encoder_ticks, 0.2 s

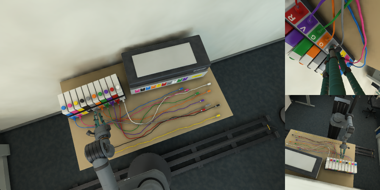R joints -85 81 69 122 24 -89 116, 606 207 88, 89 10 -44, -44 -6 -90, 27. Torso joints 807. Base. Camera 316 -45 1303, 26 -8 -96, -32 -95 -1
1076,2971,2836,3435,2323,1031,3363,27,807,0,0,2048

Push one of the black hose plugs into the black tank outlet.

1092,3069,2809,3546,2179,936,3335,28,806,0,0,2048
